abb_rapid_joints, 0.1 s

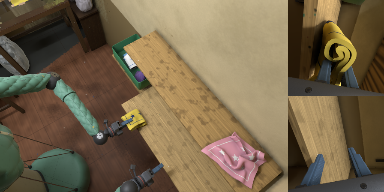R joints -8 29 7 115 25 -35 -84, 728 -470 864, 95 4 -31, 31 1 95, 50. L joints 44 16 -87 99 -39 -82 3, 740 -139 833, 99 -1 -12, 12 0 99, 18. Torso joints 744. Base. Camera 595 -554 2079, 23 37 -90, 84 -55 -2
T_ROB_R: MoveAbsJ [-8.4,28.9,7.3,114.8,24.6,-34.7,-83.6], vmax, fine, tool0;
T_ROB_R: g_MoveTo 50.0;
T_ROB_L: MoveAbsJ [44.5,16.1,-87.4,98.9,-38.9,-82.0,2.6], vmax, fine, tool0;
T_ROB_L: g_MoveTo 17.5;
Set_torso [743.8];
Set_base [0.0,0.0,0.0];

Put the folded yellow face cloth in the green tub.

T_ROB_R: MoveAbsJ [-8.4,28.9,7.4,114.8,24.6,-34.8,-83.6], vmax, fine, tool0;
T_ROB_L: MoveAbsJ [45.9,17.4,-85.7,103.2,-32.2,-82.8,-1.5], vmax, fine, tool0;
T_ROB_L: g_MoveTo 9.4;
